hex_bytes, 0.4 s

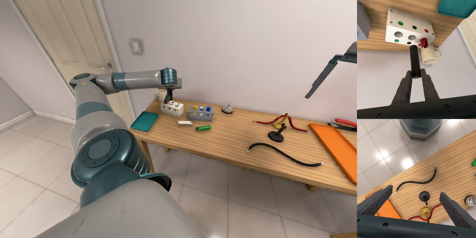R 515 214 328, 0 100 0, -57 0 82, 128. L -53 351 717, -4 58 81, -100 0 -5, 24. Camera 558, 0 65 76, 100 0 0

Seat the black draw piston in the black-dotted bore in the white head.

80080180080080080000081680280C8057F4806FEF
